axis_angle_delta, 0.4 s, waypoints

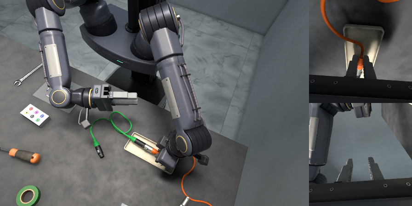R 426 310 160, -52 85 3, -15 -5 -99, 34. L 495 464 34, 2 -32 -95, 100 6 1, 12. Camera 725 519 721, -49 -22 -85, -51 86 8

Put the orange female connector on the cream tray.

right position: 0.0 0.0 0.0
left position: 0.1 0.0 -1.3; rotation: 0.08 -1.00 0.03 0.1; gripper: 0.0
